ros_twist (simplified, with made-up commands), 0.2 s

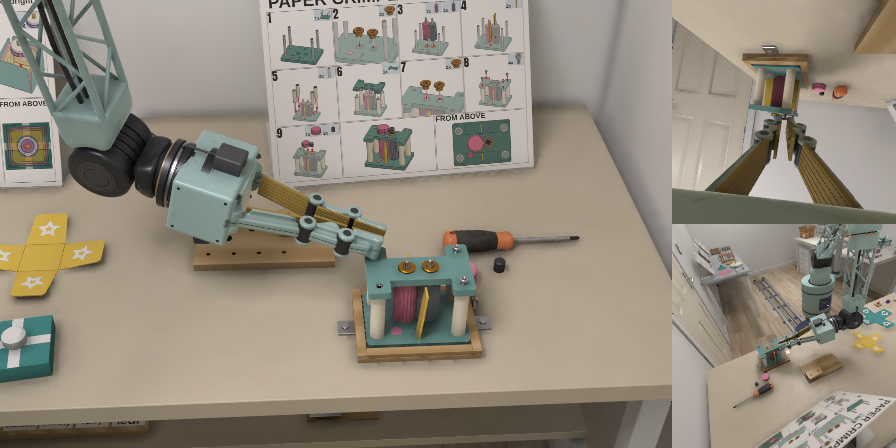R 557 -585 128, -25 -94 -25, 97 -26 0, 9. Base. Camera -322 -510 869, 77 -3 -63, -5 -100 0

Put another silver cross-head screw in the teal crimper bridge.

twist: {linear: {x: 0.000, y: 0.000, z: 0.000}, angular: {x: 0.00, y: 0.00, z: 0.00}}
gripper: {position: 0.025}
cmd_vel: {linear: {x: 0.000, y: 0.000}, angular: {z: 0.00}}
